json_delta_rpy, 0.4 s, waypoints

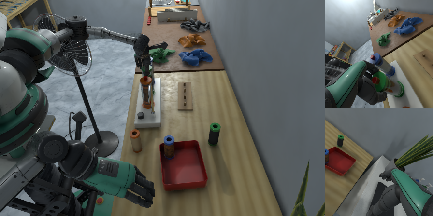R 420 -252 304, 0 0 -100, 100 0 0, 96, tips 15 -12 123, 21 106 124, 4 106 125, -13 107 122, -28 104 102. L 422 479 188, -1 0 -100, 13 -99 0, 51, tips 14 -14 124, 20 -80 126, 3 -78 125, -13 -72 121, -27 -74 109. Base. Camera 532 -521 806, -3 75 -66, 100 0 -4

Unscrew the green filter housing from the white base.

{"right": {"position": {"x": 1.0, "y": 0.5, "z": 0.0}, "rotation": {"roll": 0.0, "pitch": 0.1, "yaw": 0.0}, "thumb": {"thumb_x": -0.1, "thumb_y": 0.1, "thumb_z": 0.0}}, "left": {"position": {"x": 1.7, "y": -0.5, "z": -1.4}, "rotation": {"roll": 0.8, "pitch": -0.2, "yaw": 22.8}, "grip": 0.54, "thumb": {"thumb_x": 0.1, "thumb_y": 1.1, "thumb_z": -0.2}, "index": {"index_x": 0.0, "index_y": -1.3, "index_z": 0.0}, "middle": {"middle_x": 0.1, "middle_y": -1.3, "middle_z": 0.1}, "ring": {"ring_x": 0.0, "ring_y": -1.5, "ring_z": 0.0}, "little": {"little_x": 0.0, "little_y": -1.5, "little_z": 0.0}}, "base": {"forward": 0.1, "left": 0.2, "turn_left": 0.0}}
